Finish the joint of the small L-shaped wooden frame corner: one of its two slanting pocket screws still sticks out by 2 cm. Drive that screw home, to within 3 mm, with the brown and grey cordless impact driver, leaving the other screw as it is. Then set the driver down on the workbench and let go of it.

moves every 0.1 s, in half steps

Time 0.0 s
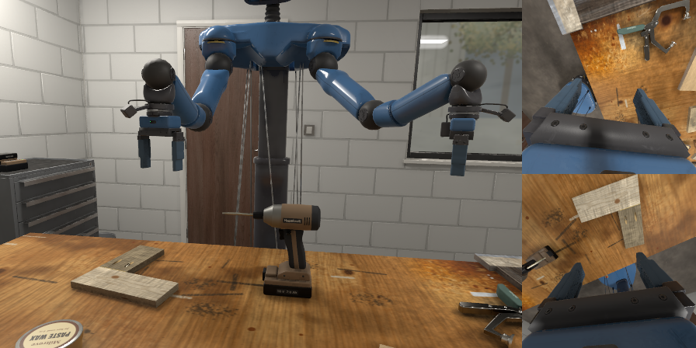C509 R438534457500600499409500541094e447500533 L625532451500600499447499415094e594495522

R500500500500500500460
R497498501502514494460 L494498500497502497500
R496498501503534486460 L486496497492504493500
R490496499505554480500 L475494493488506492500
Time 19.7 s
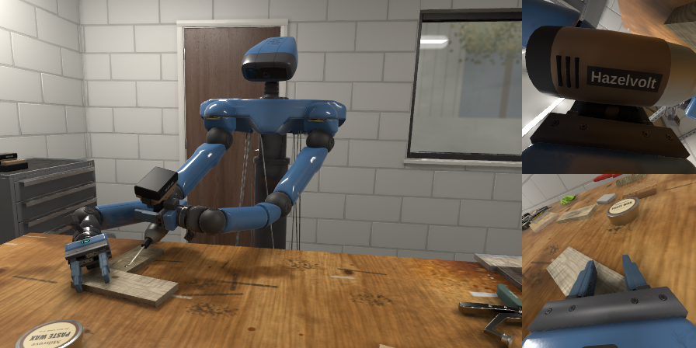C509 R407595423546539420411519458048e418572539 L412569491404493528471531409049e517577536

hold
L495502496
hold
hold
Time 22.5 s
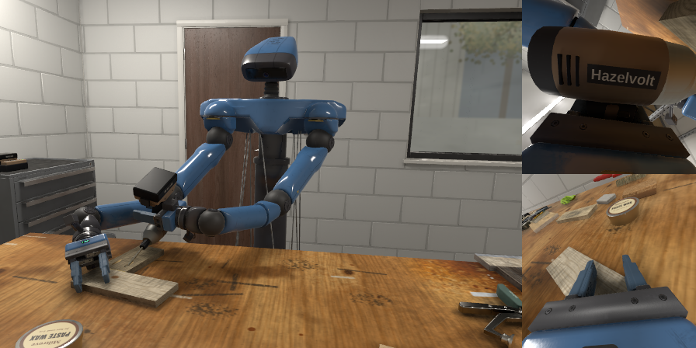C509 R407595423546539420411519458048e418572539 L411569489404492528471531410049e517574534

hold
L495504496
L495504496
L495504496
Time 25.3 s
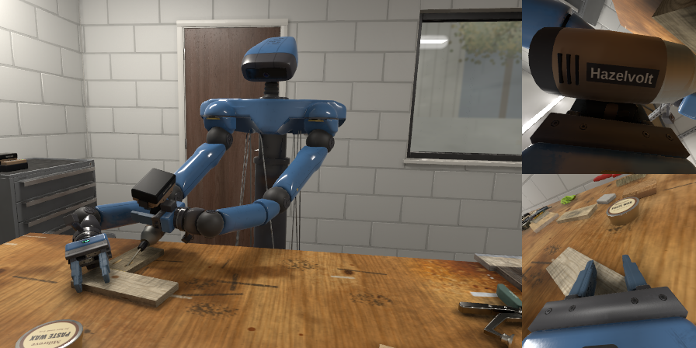C509 R407595423546539420411519458048e418572539 L410569487404492528471531409049e516572533

hold
L495506496
hold
R504540508 L494512500
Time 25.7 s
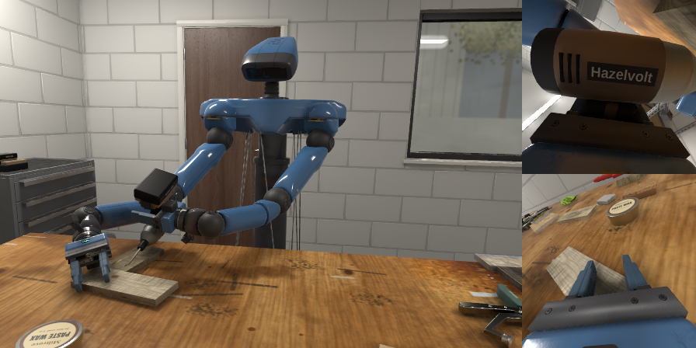C509 R407595423546538420411520458049e418572539 L411569486404489525473531409049e516573534

hold
hold
L495508509
R504536506 L498502518
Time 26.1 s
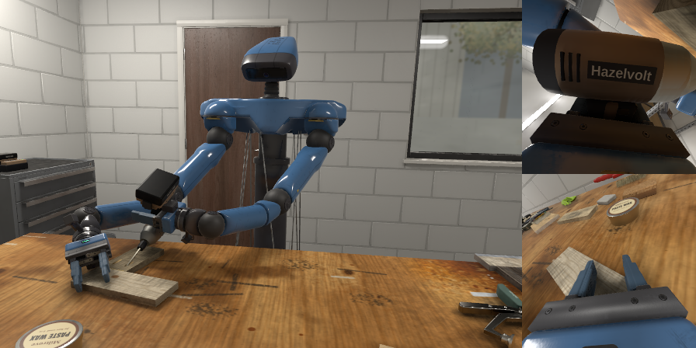C509 R406595423546538420411520458047e418572540 L411570487404491527472530409050e516573534

R503514503 L504484531
R499486504506498500500 L511474540495502496500
R492448516496492511500 L518480526478498496500
R485416531485488524500 L522486504462496495500
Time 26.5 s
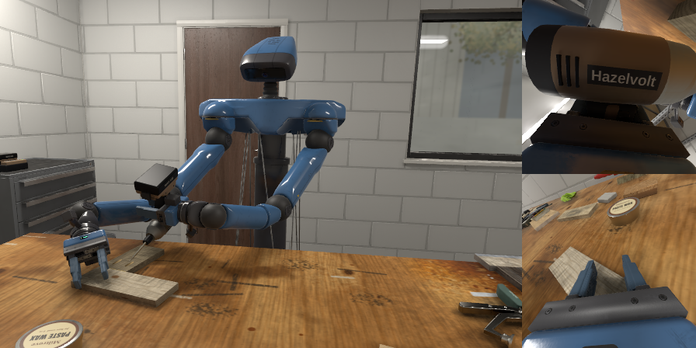C509 R405591424547541422412517456047e418573540 L413567492404498529471525408049e519580538

R480428544479482535500 L527494489452492491500
R477450547475478540500 L529502478449488488500
R476466544475478540500 L530508468449488488500
R477474541478480537500 L531510462449488488500
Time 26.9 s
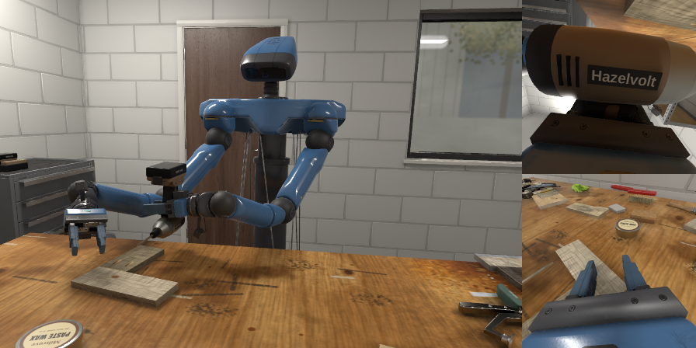C509 R400579434547541421419483443047e415576545 L419568488403513520479490403049e522582538

R483482530484486528500 L534510457450488486500
R491488520490492517500 L538506454448486484500
R499492510495496509500 L540504453448486484500
R501496504497498501500 L543504450450488484500
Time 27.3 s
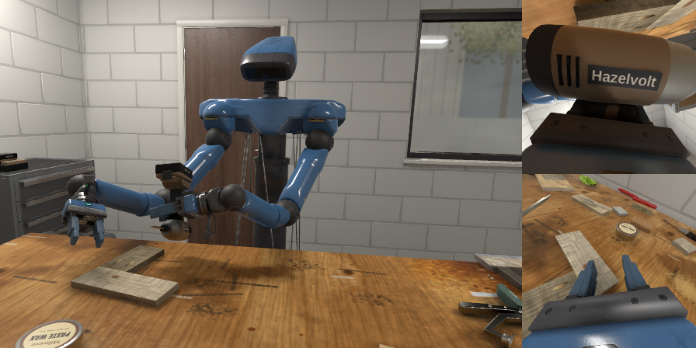C509 R397576438546541421428466440047e414578547 L427571477404527501486453413049e525584538

L549504447453486483500
L549502445452486479500
L552498444452486479500
L556496444454486479500
